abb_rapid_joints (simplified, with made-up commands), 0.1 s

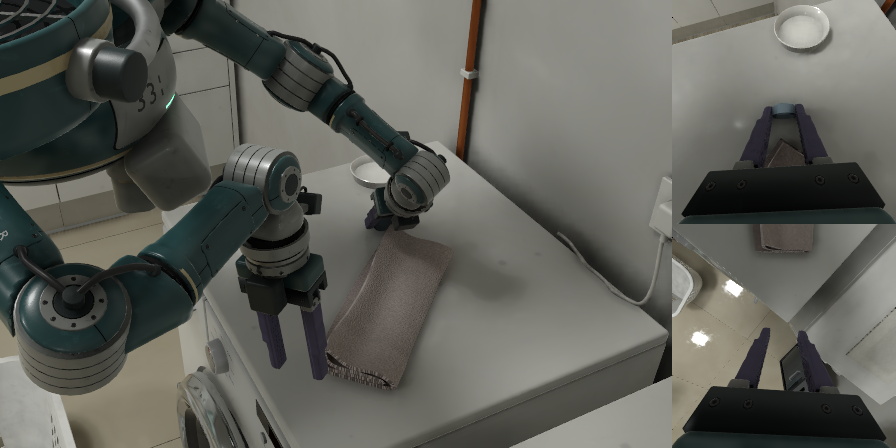R joints 65 28 -77 111 -118 97 -4, 323 -80 146, 13 0 -99, 98 -15 13, 41. L joints 46 30 -65 52 36 -101 -34, 297 375 21, -36 55 -76, 84 55 0, 33. Torso joints 667. Camera 551 -658 772, -25 77 -58, 95 31 1
T_ROB_R: MoveAbsJ [65.2,28.5,-76.7,110.9,-117.7,96.6,-4.1], v10, fine, tool0;
T_ROB_R: g_MoveTo 40.5;
T_ROB_L: MoveAbsJ [45.6,29.7,-65.4,51.8,36.0,-100.9,-34.1], v10, fine, tool0;
T_ROB_L: g_MoveTo 32.8;
Set_torso [666.9];

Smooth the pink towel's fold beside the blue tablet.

T_ROB_R: MoveAbsJ [65.2,28.4,-76.7,110.9,-117.7,96.6,-4.1], v10, fine, tool0;
T_ROB_L: MoveAbsJ [44.9,34.0,-63.7,60.2,37.4,-103.5,-32.6], v400, fine, tool0;
T_ROB_L: g_MoveTo 27.0;
